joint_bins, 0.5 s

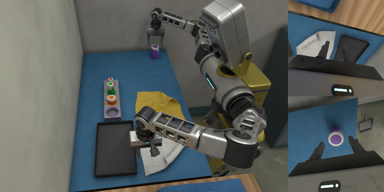R joints 102 110 -89 79 -97 101 -122, 199 -674 888, 0 0 -100, -100 0 0, 77. L joints 127 46 -123 101 -64 79 -48, 443 220 939, 0 -5 -100, 100 -6 0, 42. Torso joints 307. Base. Camera 555 768 1724, -14 -74 -66, -98 19 0

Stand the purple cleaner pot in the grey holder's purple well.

122 131 105 130 135 100 129 179 128 128 128 128 128 128 128 97 128 128 128 128
